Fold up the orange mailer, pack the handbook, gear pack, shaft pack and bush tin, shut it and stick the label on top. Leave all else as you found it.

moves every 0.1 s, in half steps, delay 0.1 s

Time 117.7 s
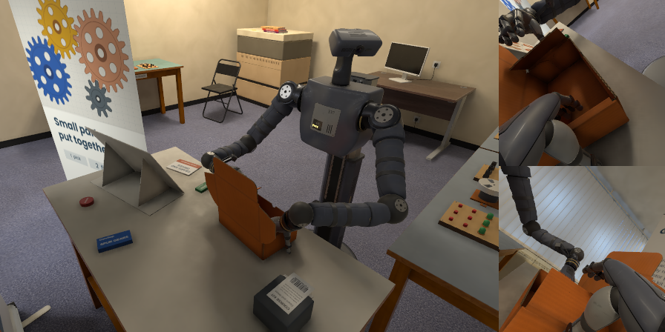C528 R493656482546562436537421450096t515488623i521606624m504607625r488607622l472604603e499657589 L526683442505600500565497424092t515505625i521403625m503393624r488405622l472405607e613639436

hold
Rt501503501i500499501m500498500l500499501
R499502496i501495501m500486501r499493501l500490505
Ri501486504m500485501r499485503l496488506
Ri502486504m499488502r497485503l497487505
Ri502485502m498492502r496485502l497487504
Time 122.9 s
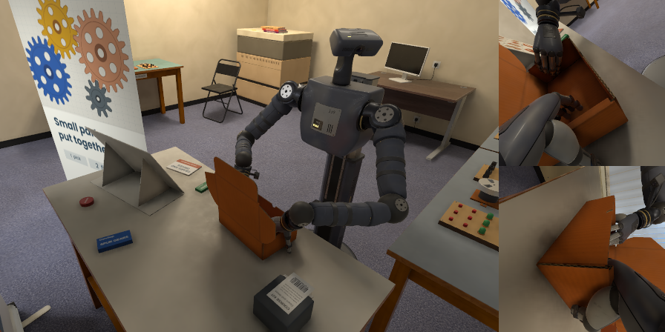C528 R486681480447575459559498420004t514527623i520545624m505546625r487547621l472549609e496653596 L527683443505600500565496424092t515505625i521403625m502393624r488405622l472405607e613639436

R488548501 Lt500500499i500501500r500502500l500501500
Lt500497500i500505500m503507502
R487548502 Lt500495501i500502501m503508502r500498500l499497499
Lt500503500i500497500m503507502l499494497
Lm503508502
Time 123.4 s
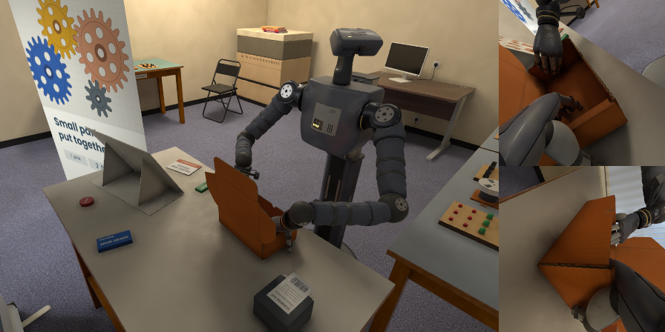C528 R486681480448575459559498420004t513527623i521544623m507546624r488547621l472549609e496653596 L527683443505600499565496424091t515503625i521403626m501393624r488404622l473406607e613639436

Li500497499m504509502l499496498
Li500495498m504510502
R488544501498502501500 Lm504511503
R490540500492492496500 Lm504512503
R492538499484484492500 Li500495497m503512503
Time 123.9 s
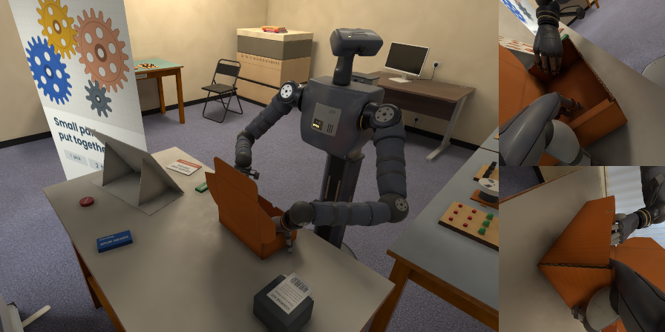C528 R486681480448575459560497420004t513526623i521544623m507546624r488547621l472549609e495653596 L527683443505600500565496424095t515508624i521401626m503394624r488398622l472401605e613639436

R492538499476478488500 Lm503513503
R488540501479482491500m499495497 Li500497499m501514503
R487546502485488496500 Li500498499
R491550501 Lm498514502l500498499
Li500498499m498515502
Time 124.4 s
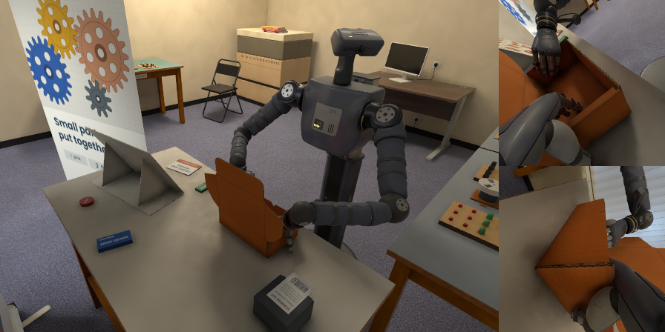C528 R487681479458574447566486427004t513521623i520540621m505542623r488545620l472549609e491649599 L528683443505600500564497423095t515508624i521401626m509395625r488398622l472401605e613639436

R491550504 Lm497516502
hold
Lm496515502
hold
Lm496514502
R491554504 Lm496513502
R491558504 Lm495512501
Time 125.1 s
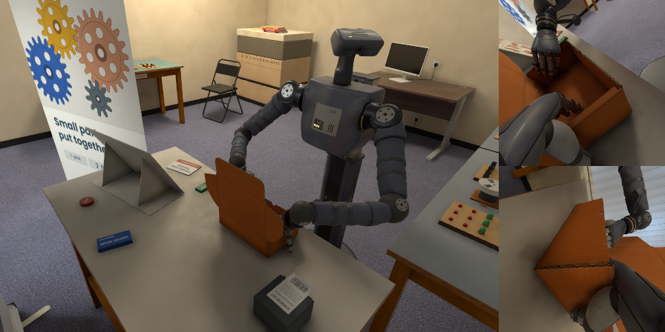C528 R487680479459574447566484427004t513521623i520539621m505542623r488545620l472549609e491649599 L527682444505600500564497423091t515507624i521403627m507400625r488398622l472399604e613639436

Lm495512501
Rt505528492 Lm496511501
Lm497509501
hold
Lm498507502
hold
Lm498505502
R491562504
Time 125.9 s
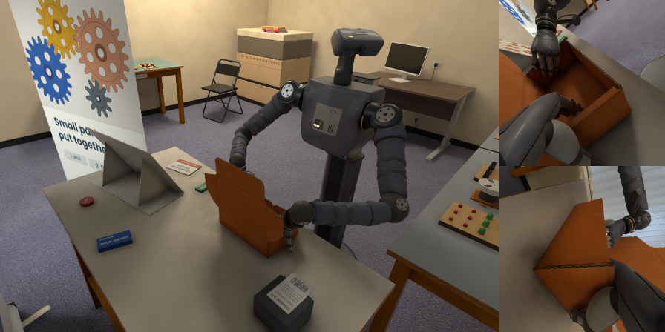C528 R487680479458573446566484427005t513521623i520539621m505542623r488545620l472549609e492649599 L527682443505600500564497423090t515508624i521403627m503403626r488398622l472399604e613639436

R491566504 Lm499504501
R490568507 Lm499503501
Lm500502501
Lm500502501
R490568507 Lm500501502
hold
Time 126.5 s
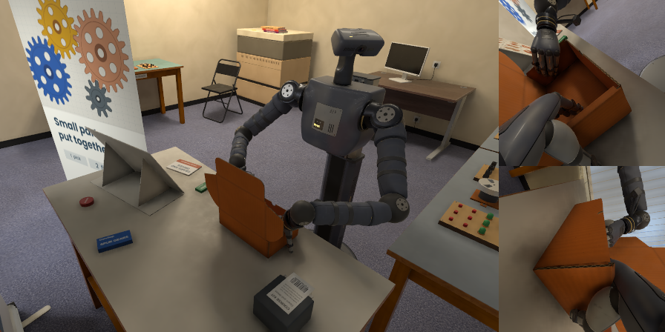C528 R487680479459573445566483427005t513520623i520538621m505541623r488545620l472549609e492649599 L528682443505600500564496423090t515508624i521403627m503402625r488398622l472399604e613639436

Lm500500502
Lm500500501
R490570507 Lm500499501
R490574507
R490576507 Lm500499501
Lm500498501
hold
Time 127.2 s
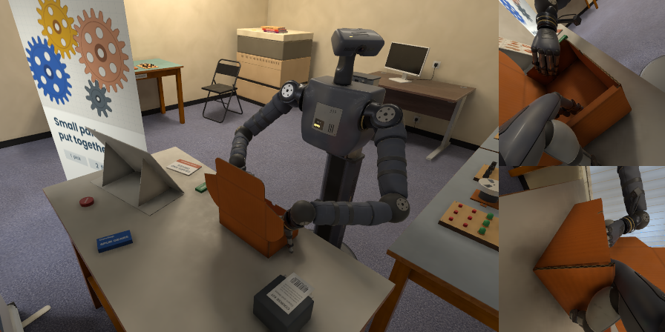C528 R487680478459572445566482427005t514520623i520538621m505541622r488545620l472549609e492649599 L528682443505600499564496423091t515508624i521403627m504401625r488398622l472399604e613639436

Lm500498501
Lm500497501
hold
hold
Lm500497501
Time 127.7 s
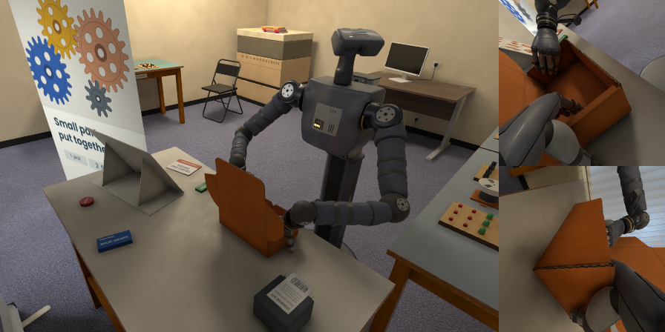C528 R487680478459572445566482427005t514520623i520538621m505541622r488545620l472549609e492649599 L528682443505600499564496424091t515508624i521403627m504400625r488398622l472399604e613639436

R490578507 Lm500496501
hold
hold
hold
Lm499495500
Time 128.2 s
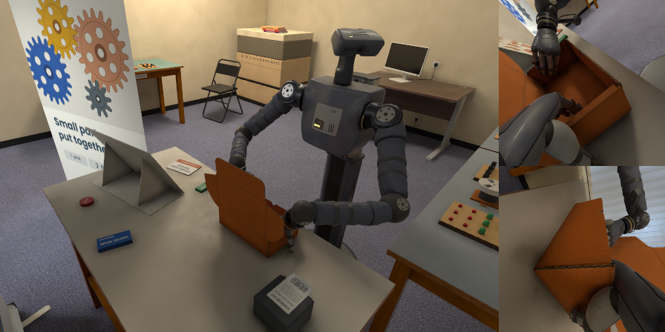C528 R487680478459572445566483427005t514520623i520538621m505541622r488545620l472549609e492649599 L528682443505600499564496424091t515508624i521403627m504400625r488398622l472399604e613639436

R491578509
R491580509
L492522496
hold
Lm500495501
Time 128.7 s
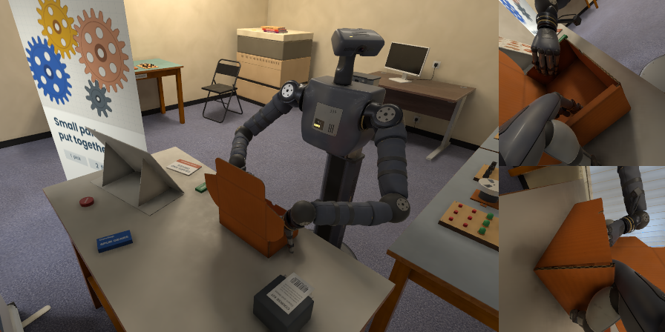C528 R487680478459572445566482427005t513520623i520538621m505541622r488545620l472549609e492649600 L528682443505600499564496424091t515508624i520403627m504399625r488398622l472399604e613639436

hold
hold
R493552507503494500500
R493526507505498504500 Lm499494501
R495512504504502505500l501499500
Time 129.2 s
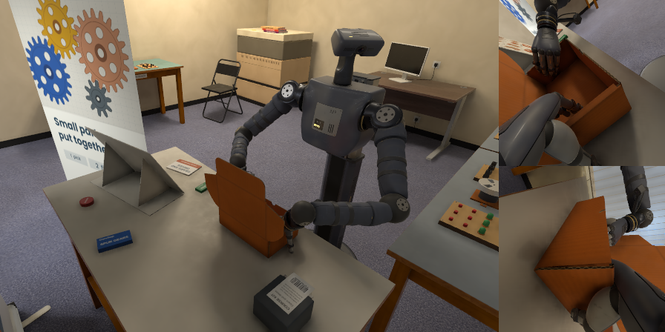C528 R486681479456574450565487425004t512523622i520541622m505544624r488546621l472549609e492650599 L528682443505600500564496424091t515508624i521403627m505399625r488398622l472399604e613639436

R497502500503504508500
R497500500507510510500t505525493
R494502499510514510500i498487493 Lm497494501
R492502499509516509500 Lm497494501
R489504498509516506500t503522493i498484491m500491494r501496498l500499499
